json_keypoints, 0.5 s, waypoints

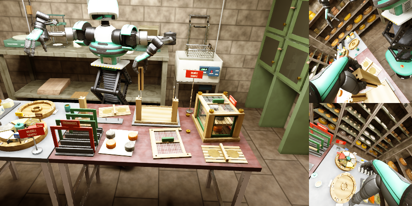R 520 -204 411, 0 0 -100, 100 -1 0, 96, tips 15 -12 123, 21 106 124, 4 106 125, -13 107 122, -28 104 102. L 318 396 299, 1 0 -100, -24 97 -1, 27, tips 15 -26 124, 22 -68 125, 5 -68 125, -12 -64 122, -28 -66 109. Base. Camera 1572 832 766, -85 -23 -47, -27 96 3
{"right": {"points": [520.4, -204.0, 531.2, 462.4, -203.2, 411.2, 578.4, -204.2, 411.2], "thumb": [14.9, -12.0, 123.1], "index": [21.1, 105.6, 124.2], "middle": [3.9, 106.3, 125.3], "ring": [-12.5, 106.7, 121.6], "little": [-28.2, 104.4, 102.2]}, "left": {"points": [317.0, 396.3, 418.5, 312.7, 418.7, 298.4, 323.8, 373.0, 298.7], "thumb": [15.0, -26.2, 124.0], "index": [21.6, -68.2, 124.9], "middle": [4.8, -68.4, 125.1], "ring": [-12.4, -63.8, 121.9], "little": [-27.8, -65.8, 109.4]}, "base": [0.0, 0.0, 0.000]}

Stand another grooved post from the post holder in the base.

{"right": {"points": [520.3, -203.7, 531.2, 462.2, -203.0, 411.3, 578.2, -204.0, 411.2]}, "left": {"points": [314.1, 397.4, 317.2, 312.4, 412.8, 197.1, 320.3, 381.2, 197.4], "thumb": [15.9, -38.1, 120.8], "index": [21.1, -60.7, 123.1], "middle": [4.4, -63.2, 123.5], "ring": [-12.4, -63.3, 121.8], "little": [-27.7, -66.5, 109.3]}, "base": [0.0, -0.1, 0.000]}
